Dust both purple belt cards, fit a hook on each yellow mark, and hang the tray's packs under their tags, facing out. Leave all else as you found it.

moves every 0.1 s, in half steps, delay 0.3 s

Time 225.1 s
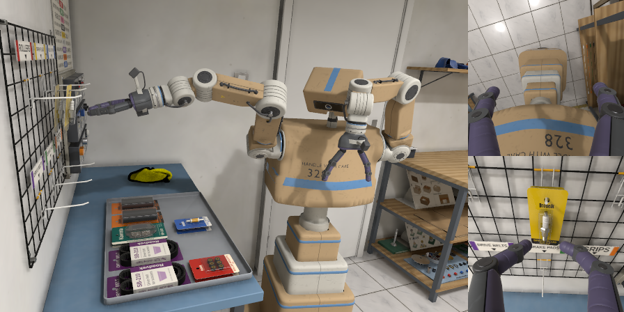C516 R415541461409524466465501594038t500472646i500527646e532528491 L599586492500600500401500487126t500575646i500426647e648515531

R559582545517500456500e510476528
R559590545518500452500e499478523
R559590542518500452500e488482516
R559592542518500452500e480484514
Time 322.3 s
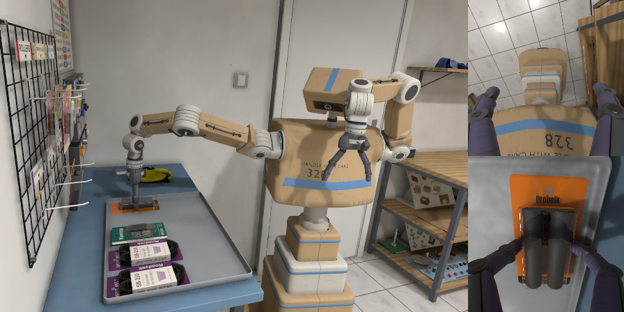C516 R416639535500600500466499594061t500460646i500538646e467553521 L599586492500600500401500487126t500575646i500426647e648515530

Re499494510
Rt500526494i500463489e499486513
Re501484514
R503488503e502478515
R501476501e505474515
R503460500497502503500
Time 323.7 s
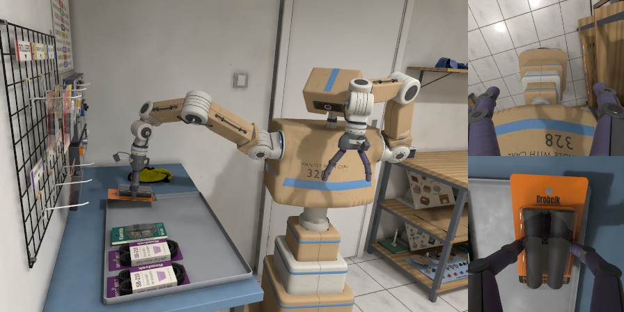C516 R415624529478597492466500594058t500463646i500538646e479539511 L599586492500600500401500487126t500575646i500426647e648515531

R499472459482500551500
R497472458482500551500
R495472458482500551500
R493472459482500551500
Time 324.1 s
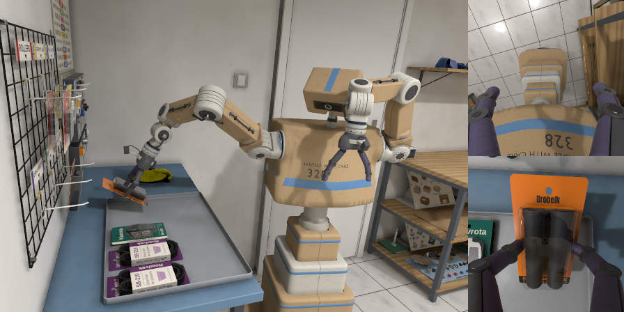C516 R414618520445581481466500594058t500463646i500538646e490535502 L599586492500600500401500487126t500575646i500426647e648515531

R493472459482502548500
R495476466485502541500e516534464
R495480472487500536500e519536463
R496482478488500532500e522532466
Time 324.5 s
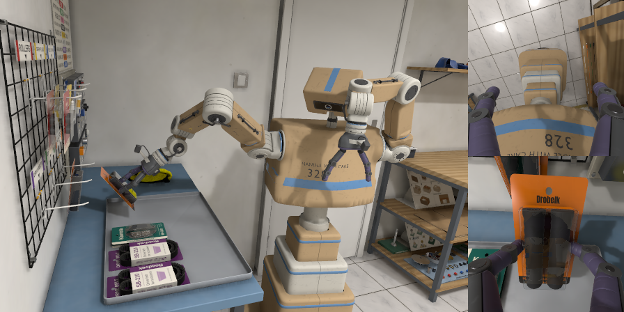C516 R411612510420553472467499594058t500463646i500538646e495539495 L599586492500600500401500487126t500575646i500426647e648515531

R495488485490500526500e506516487
R495484485491500522500e481488518
R491482489493500520500e441468563
R493480483494500519500e411468600
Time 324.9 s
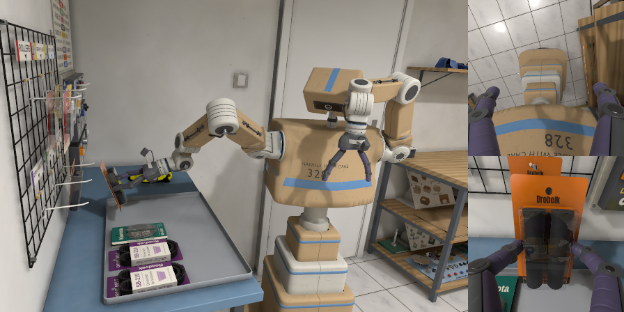C516 R410609503409528469467500595058t500463646i500538646e498545489 L599586492500600500401500487126t500575646i500426647e648515531

R492484482494500516500e411492597
R488484484495500514500e427514577
R487490491496502510500e458520538
R491494498
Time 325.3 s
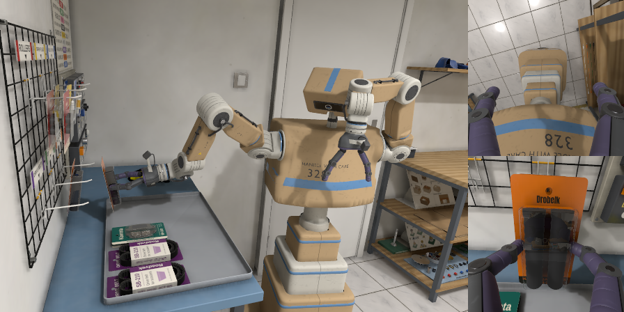C516 R409606499407515467467500594058t500463646i500538646e484539505 L599586492500600500401500487126t500575646i500426647e648515531

R496494502
hold
hold
hold
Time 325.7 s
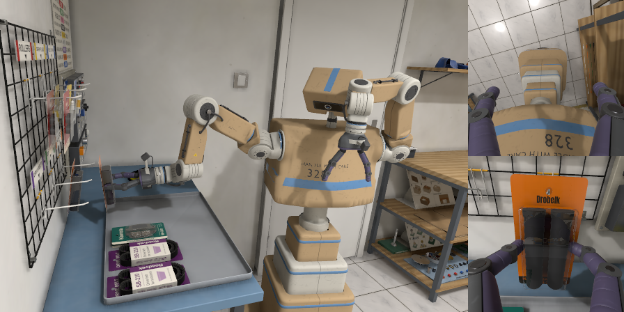C516 R406605497406509467467500594058t500463646i500538646e480541508 L599586492500600500401500487126t500575646i500426647e648515531

hold
hold
R504498504
R507498504
hold
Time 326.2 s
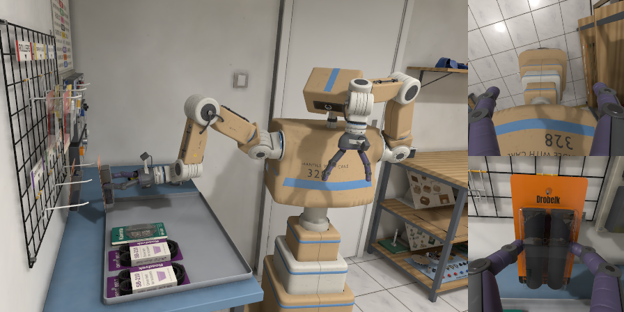C516 R406605497406509467467500594058t500463646i500538646e480541508 L599586492500600500401500487126t500575646i500426647e648515531

hold
hold
R500496500
R497496500
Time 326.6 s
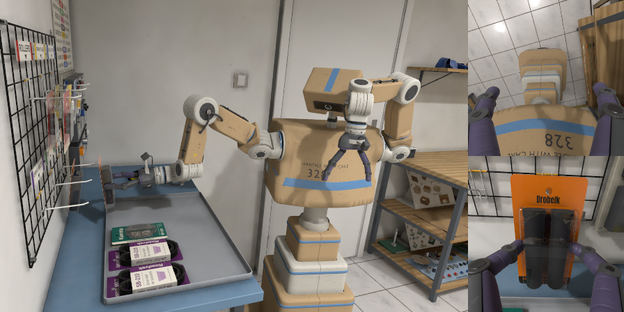C516 R406605497406509467467500594058t500463646i500538646e479541510 L599586492500600500401500487126t500575646i500426647e648515531

R493498499
R489498498500498500500
R484500494499498501500
R481502491499500504500
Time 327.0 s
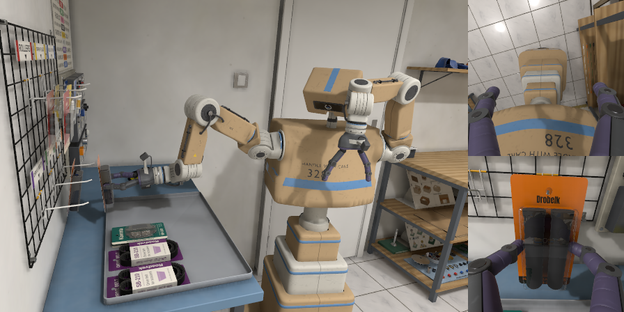C516 R405605497406509467467500594058t500463646i500538646e481542506 L599586492500600500401500487126t500575646i500426647e648515531

R475504492498500506500
R471504493496500510500
R474502493496500510500
R484500497496500507500
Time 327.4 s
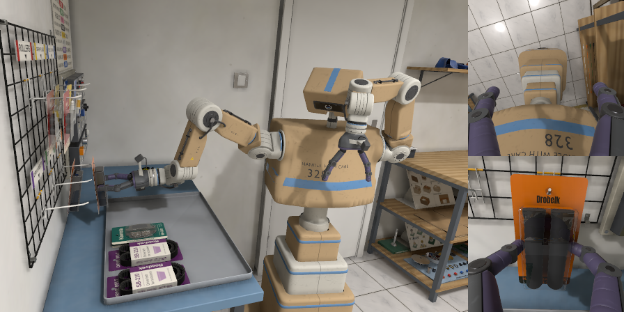C516 R400606495406506467466500594058t500463646i500538646e482545503 L599586492500600500401500487126t500575646i500426647e648515531

R494498498
hold
R503494503
hold
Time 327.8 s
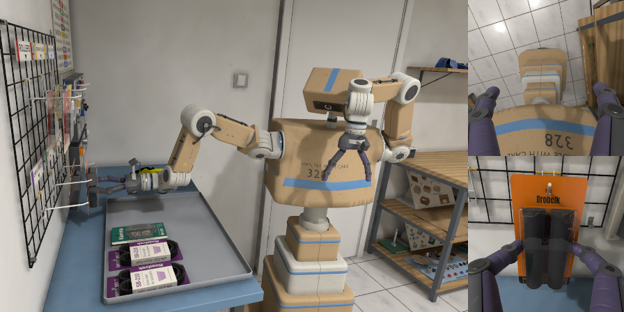C516 R395607493406500467467500594058t500463646i500538646e477550505 L599586492500600500401500487126t500575646i500426647e648515531

Rt500519496i500471493
Rt500507499i500490499
Rt500499500i500501500
Rt500497500i500503500
Rt500495500i500504500
R503498503t500483500i500516500
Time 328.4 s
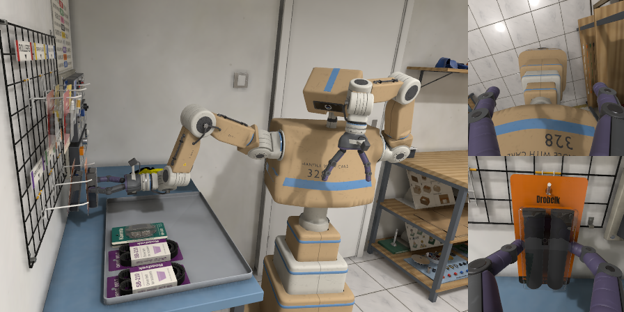C516 R395607493406500466466500594060t500462646i500539646e478550505 L599586492500600500401500487126t500575646i500426647e648515531

R503498503
Rt500490500i500509500
Rt500498500
hold
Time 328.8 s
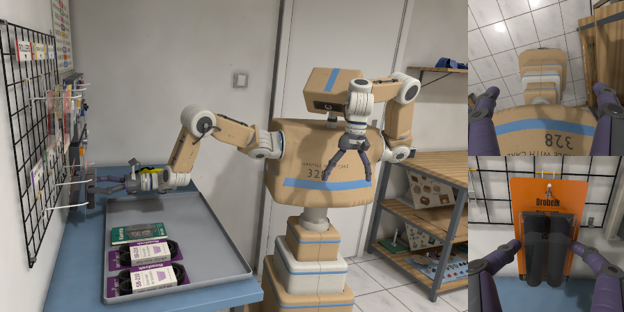C516 R395607493406500466466500594083t500450646i500549647e477550505 L599586492500600500401500487126t500575646i500426647e648515531

hold
hold
hold
hold
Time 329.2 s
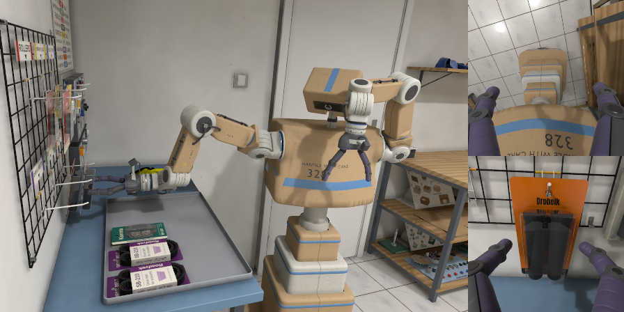C516 R395607493406500466466500594093t500445646i500555647e477550505 L599586492500600500401500487126t500575646i500426647e648515531

hold
R503498503
hold
R509498505
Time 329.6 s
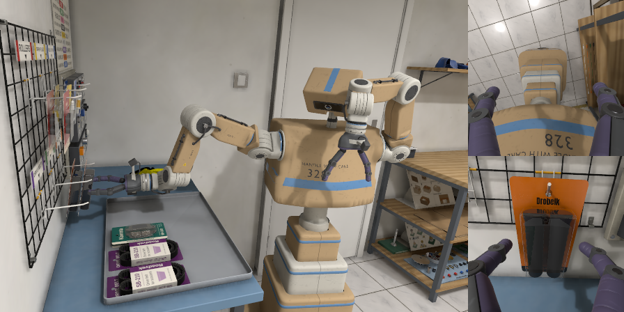C516 R395607493406500466466500594093t500445646i500555647e477550505 L599586492500600500401500487126t500575646i500426647e648515531

R519498509
R532498515501500499500
R545500516501500496500
R553504510503500487500
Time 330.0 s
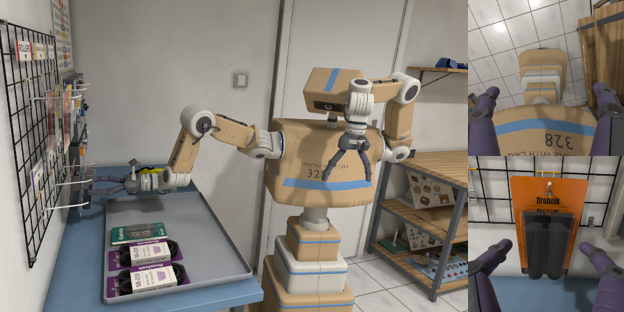C516 R396607493406500466466500594093t500445646i500555647e476549507 L599586492500600500401500487126t500575646i500426647e648515531

R553506507507500480500
R541506505510500477500
R528508501508500475500e612460398
R524510494510500474500e599470425
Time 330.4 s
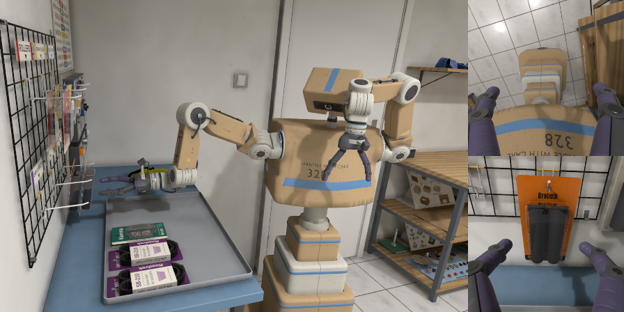C516 R405609496406508466466500594093t500445646i500555647e476544512 L599586492500600500401500487126t500575646i500426647e648515531

R525510493510502471500e574468462
R528514487513500461500e559460488
R530518484517500451500e543450514
R531518480517498448500
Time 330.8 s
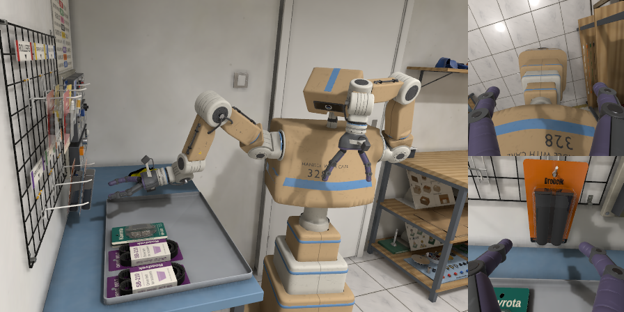C516 R411611496409526468467499594093t500445646i500555647e495536497 L599586491500600500401500487126t500575646i500426647e648515531

R532520483515498447500
R530520484518498447500
R529520486520500448500
R529520486518500449500e484496518
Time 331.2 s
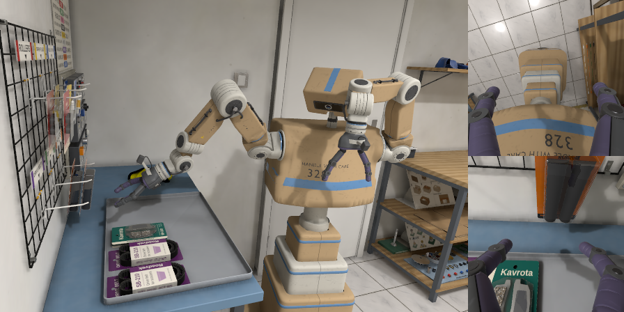C516 R417616492423558473467500594093t500445646i500555647e502527501 L599586492500600500401500487126t500575646i500426647e648515531

R529520486517500448500e468504517
R529522486518500447500e458516514
R528522487520500448500e447528512
R528522487518500449500
